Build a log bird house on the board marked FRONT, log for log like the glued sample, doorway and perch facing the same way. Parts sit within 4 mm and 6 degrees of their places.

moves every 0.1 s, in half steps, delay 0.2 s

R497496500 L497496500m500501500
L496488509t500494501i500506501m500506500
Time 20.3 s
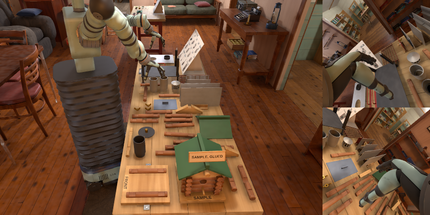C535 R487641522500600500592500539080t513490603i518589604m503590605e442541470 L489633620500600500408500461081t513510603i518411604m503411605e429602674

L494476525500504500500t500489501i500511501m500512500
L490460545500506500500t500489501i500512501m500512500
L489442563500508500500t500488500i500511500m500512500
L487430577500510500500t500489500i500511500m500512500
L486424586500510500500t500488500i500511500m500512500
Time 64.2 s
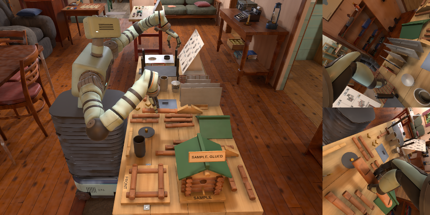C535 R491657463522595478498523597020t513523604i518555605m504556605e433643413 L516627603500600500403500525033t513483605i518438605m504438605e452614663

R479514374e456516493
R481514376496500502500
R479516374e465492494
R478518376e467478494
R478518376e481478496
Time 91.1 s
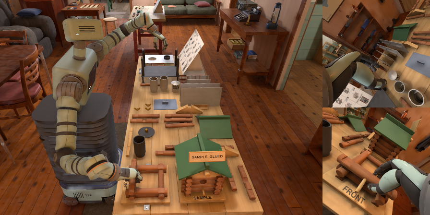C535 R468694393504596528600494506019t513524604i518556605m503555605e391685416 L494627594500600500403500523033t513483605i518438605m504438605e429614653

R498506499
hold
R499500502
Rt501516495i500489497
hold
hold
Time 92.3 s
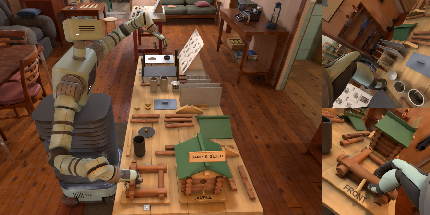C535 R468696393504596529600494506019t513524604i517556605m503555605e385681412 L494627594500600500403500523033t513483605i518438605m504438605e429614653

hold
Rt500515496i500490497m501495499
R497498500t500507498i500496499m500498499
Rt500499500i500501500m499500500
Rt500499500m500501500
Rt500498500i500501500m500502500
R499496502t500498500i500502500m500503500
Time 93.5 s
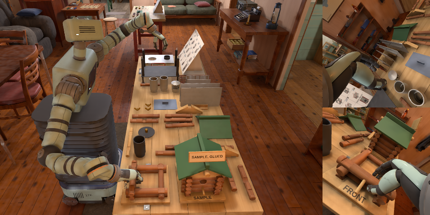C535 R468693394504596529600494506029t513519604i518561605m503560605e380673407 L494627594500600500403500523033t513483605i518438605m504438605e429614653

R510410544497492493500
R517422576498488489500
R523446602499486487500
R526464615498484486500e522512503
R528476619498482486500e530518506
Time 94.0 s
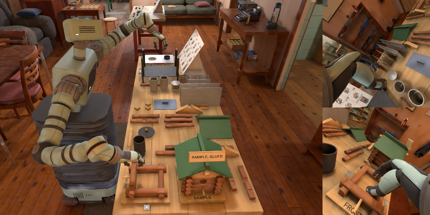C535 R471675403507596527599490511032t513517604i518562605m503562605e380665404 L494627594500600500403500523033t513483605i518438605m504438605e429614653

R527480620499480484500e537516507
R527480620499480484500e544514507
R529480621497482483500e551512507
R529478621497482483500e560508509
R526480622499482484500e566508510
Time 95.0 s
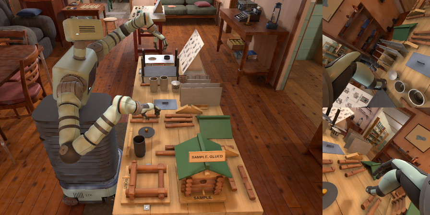C535 R487664467524594526583467544032t513517604i518562605m503562605e406668408 L494627594500600500403500523033t513483605i518438605m504438605e429614653

R508488626498480482500e589524561
R505490627498480482500e585526573
R501490626497480483500e580526581
R497490625499482484500e572524588
R493494627497480483500e563524594
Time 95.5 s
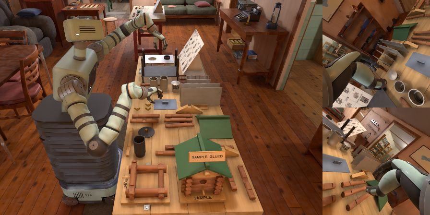C535 R491662501533590528568457559032t513517604i518562605m503562605e430673422 L494627594500600500403500523033t513483605i518438605m504438605e429614653

R491496626497480483500
R487498626497480483500
R482500625497480483500
R478500624497480483500
R476502623497480483500
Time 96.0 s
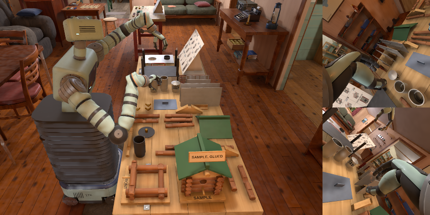C535 R489661539541586532548450572032t513517604i518562605m503562605e449678452 L494627595500600500403500523033t513483605i518438605m504438605e429614653

R472504622497480483500
R470504621497482483500
R470504621497482483500
R467506622497480483500e512478583
R467506622497480483500e527446569
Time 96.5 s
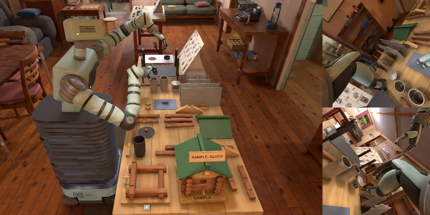C535 R483663572547580536528448581032t513517604i518562605m503562605e454677477 L494627595500600500403500523033t513483605i518438605m504438605e429614653

R470508618497480483500e523440571
R472518615497480483500e501462577
R472536608499482484500e484484577
R476566586499486487500
R481592560500490490500e474520540
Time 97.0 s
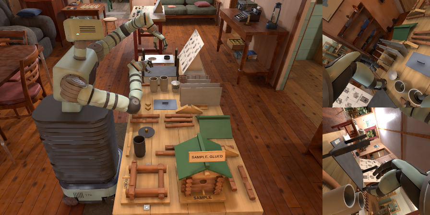C535 R477666602551575541507448585032t513517604i518562605m503562605e457667494 L494627595500600500403500523033t513483605i518438605m504438605e429614653

R488600533e486512520
R494594515500496497500e494506508
R497574505e494504505
R496550499e495504504
R496524499e499500502
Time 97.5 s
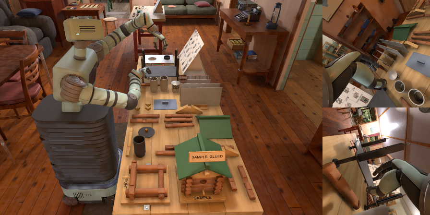C535 R474689617553572545497449586032t513517604i518562605m503562605e452670503 L494628595500600500403500523033t513483605i518438605m504438605e429614653

Re500498503
hold
hold
hold
hold
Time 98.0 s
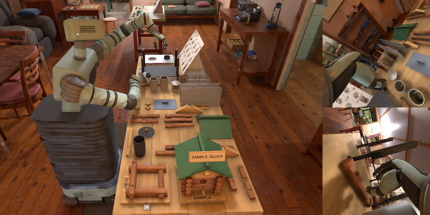C535 R473697617553572545497449586032t513517604i518562605m503562605e451671504 L494627595500600500403500523033t513483605i518438605m504438605e429614653

R498496496
R499496494
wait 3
R500504497t500502500
R501512498t500508499i500496500m500498500e499500502
R501518498t500502500i500499500m500499500e499496504
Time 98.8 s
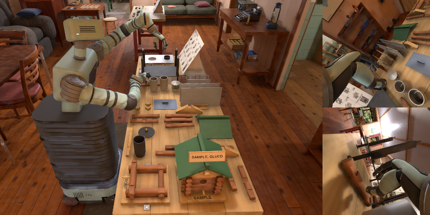C535 R473697617553572545497449586032t513517604i518562605m503562605e452671503 L494627595500600500403500523033t513483605i518438605m504438605e429614653

R500522500t501508498i500495499m500497499e498496506
R499522502t500497500i500501500m500499500e497498508
R497516500t500497501e497500508
R498510499i500502501e499498504
R500506497e500496503
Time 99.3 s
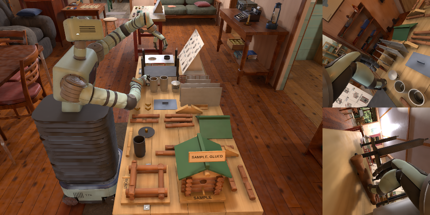C535 R474703617553572545497449586023t513523603i518558605m503560605e451671505 L494627595500600500403500523033t513483605i518438605m504438605e429614653

Re500496503
hold
hold
Rt501498500
Rt501497500
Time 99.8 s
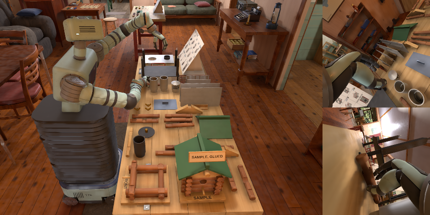C535 R474705617553572545497449586027t512520604i518560605m503560605e451670505 L494627595500600500403500523033t513483605i518438605m504438605e429614653

R498498499t501503500i500495500m500495500
Re500496503
R498498499t501501500i500498500m501500500
Rt501505499i500497499m501500500
Rt501506498i500495498m500500499
hold
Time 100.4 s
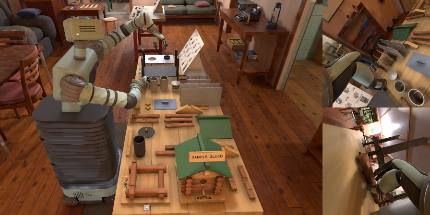C535 R474705617553572545497449586021t513522604i518557606m503556605e451670505 L494627595500600500403500523033t513483605i518438605m504438605e429614653

Rt500503500i500497500m500499500
Rt500502500
hold
Rt501503500i500496499m500499500
R495498497e503498500
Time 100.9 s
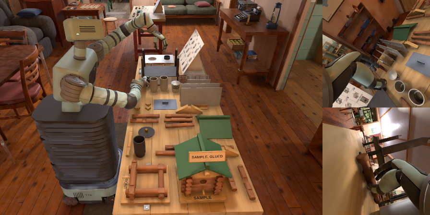C535 R474705617553572545497449586020t513524604i518557606m504556605e451670505 L494627595500600500403500523033t513483605i518438605m504438605e429614653

R486498492e505496496
R475498487e504500491
R464496482t501504499i500495499m500499500e502508484
R458496480t501505499i499494499e500514483
R456496479t501506499m500498500e498516482
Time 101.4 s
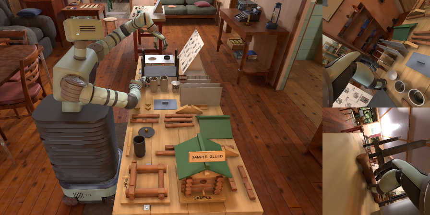C535 R471705616553572545497449586020t513524604i518557605m504555605e452669504 L494627595500600500403500523033t513483605i518438605m504438605e429614653

R456498479i499494499e497516483
R460498481t501505499i500495499m500499500e495514487
R467496484t501504499i500496499e495512489
R475496487t501503499e497510493
R486498492t500502499i500497499m500501500e498506496
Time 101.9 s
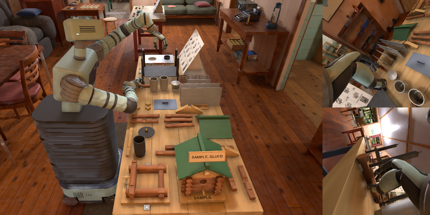C535 R460705611553572545497449586018t513524604i517556606m504554605e452674499 L494627595500600500403500523033t513483605i518438605m504438605e429614653

Re500502500
R497496498t500501500
Rt501503500i500496499
Rt501504500m500499500
Rt501502500i500498500
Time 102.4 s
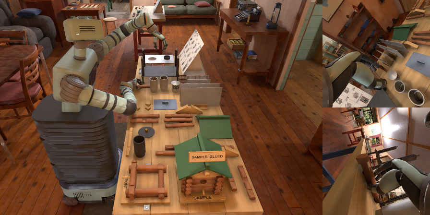C535 R457705609553572545497449586020t512524604i518557606m504555605e451675498 L494628595500600500403500523033t513483605i518438605m504438605e429614653

R498496499t500500499i500501500m500501500
Rt500499499i500501500
R498496499t500498500i500502500m500503500
R498488499499500502500t500497500i500502500m500503500
R500474500495498504500t500497500i500503500m500504500
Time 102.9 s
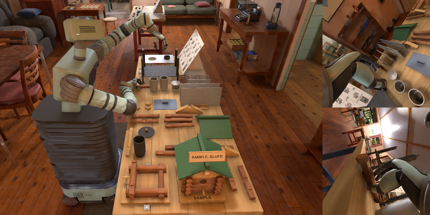C535 R457705609553572545497449586021t512523604i518557606m504555605e451675498 L494627595500600500403500523033t513483605i518438605m504438605e429614653

R506466502485494511500t500495500i500504500m500505500
R511468505473490520500e542394527
R513472507465488524500
R512474504464488526500
R508482503471490524500
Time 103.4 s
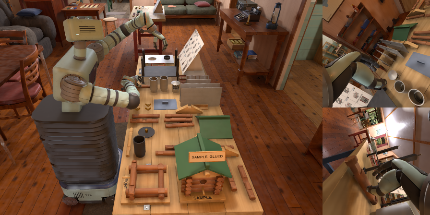C535 R458700610544581538497459591031t512518604i518562606m504561605e457662501 L494627595500600500403500523033t513483605i518438605m504438605e429614653

R506492502481494516500
R504498501489496509500
hold
hold
hold
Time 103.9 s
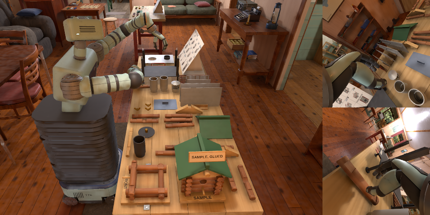C535 R460697611527594521495480598033t512517604i518562606m504562605e460638509 L494627595500600500403500523033t513483605i518438605m504438605e429614653

hold
hold
R497498498
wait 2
R496508495
R495522494497500500500
R496528495
R497528498
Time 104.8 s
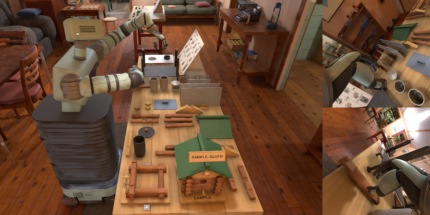C535 R460700610526594520494481598033t512517604i518562606m504562605e459640510 L494627595500600500403500523033t513483605i518438605m504438605e429614653

R497522498
R498512496
R498504496
hold
hold
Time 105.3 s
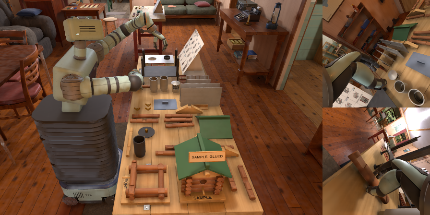C535 R460706610526595519495481598033t512517604i518562606m504562605e459643510 L494627595500600500403500523033t513483605i518438605m504438605e429614653

Rt501499500
Re500514497
Re499532492
Re499532492
hold
hold
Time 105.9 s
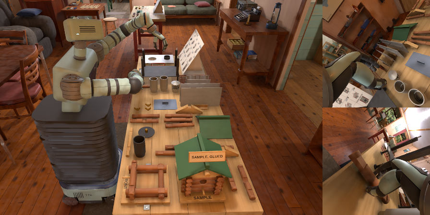C535 R460706610526595519495482598033t513517604i518562606m504562605e458647509 L494627595500600500403500523033t513483605i518438605m504438605e429614653

hold
Rt500503500i500495499m500497500
R498498499t500504500i500494499m500495500
R498500499i500494500
Rt500504500i500496500m500495500
Ri500497500
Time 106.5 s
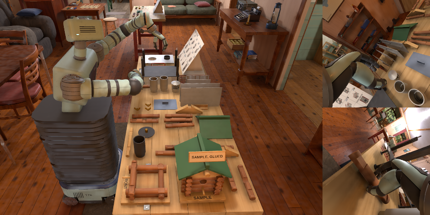C535 R460706610526595519495482598027t512519604i518558605m504559605e458649509 L494627595500600500403500523033t513483605i518438605m504438605e429614653

Rt501503500
hold
Rt501509498i500494498m500498499
Rt502515496i499491497m500496498
Rt502515496i499490497
Rm500495498
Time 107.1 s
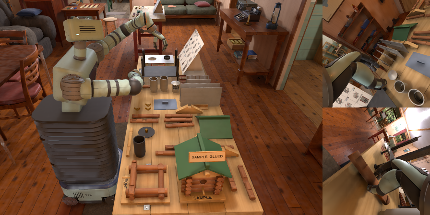C535 R460706610526595519495482598021t512521604i518555605m504556605e458649509 L494627595500600500403500523033t513483605i518438605m504438605e429614653

Rt501510498i500493499m500496499
hold
hold
R497490498i500493498
R498468499
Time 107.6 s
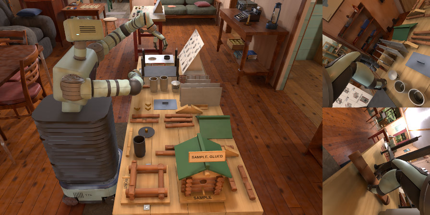C535 R460706610526595519495482598020t512522604i518554605m503555605e458649509 L494627595500600500403500523033t513483605i518438605m504438605e429614653

R500440497
R499410494
R500390490
R503380485502502501500t502512497
R506378475502506501500t502513497i499492498
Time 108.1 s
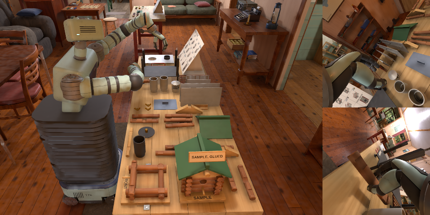C535 R460691610527594519495481598020t512521604i518554605m503555605e460641507 L494627595500600500403500523033t513483605i518438605m504438605e429614653

R513384458500510500500t502514496i499492497e509416460
R521402436500514500500e509424445
R529438410500518500500
R538470392500524500500i500491497
R542492383499526502500t501514496i500490497m500495498
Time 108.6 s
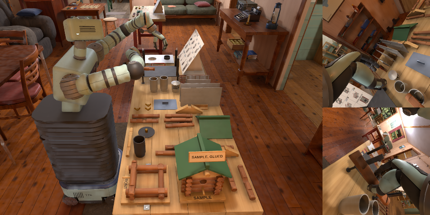C535 R464663598528594518503480598020t512522604i517554605m503555605e463619497 L494627595500600500403500524033t513483605i518438605m504438605e429614653

R542502383499526502500
R542506383497528500500
R540506381497528500500t501515496
R539506380497528500500
R539506380499528502500
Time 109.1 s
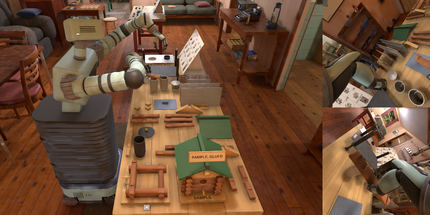C535 R476662567532594511527480594020t512522604i518554605m503555605e466616470 L494627595500600500403500523033t513483605i518438605m504438605e429614653

R539506380499528502500
R537508379497528500500
R533506378497528500500e453496410
R530506379498528499500e447498416
R528506378500528500500e439498417
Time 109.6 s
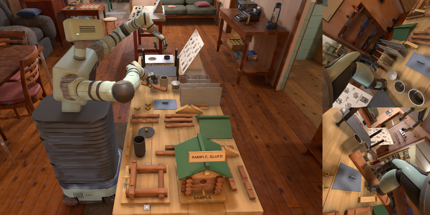C535 R486664534533594503550480584020t512522604i518554605m503555605e458617442 L494627595500600500403500524033t513483605i518438605m504438605e429614653

R527506377499528502500
R522506376497528500500
R519506376497528500500
R518506378500528500500
R517506377500526500500
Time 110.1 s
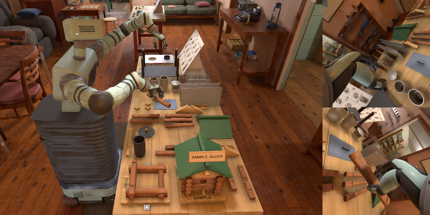C535 R493666501533594494570480569020t512522604i518554605m503555605e440616420 L494627594500600500403500524033t513483605i518438605m504438605e429614653

R512504376497526500500
R509504377497528500500
R505504379500528500500
R505504379500528500500
R504504377497526500500
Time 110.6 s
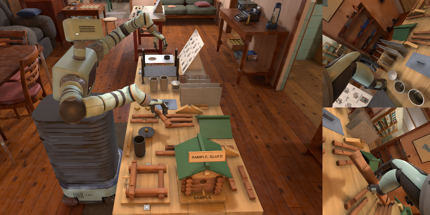C535 R497668467530595486585480549020t512522604i518554605m503555605e419614407 L494627594500600500403500524033t513483605i518438605m504438605e429614653

R501504378497526500500
R501504378500528500500
R501502378500528500500t500515496
R501502378498526499500
R502510381498526499500
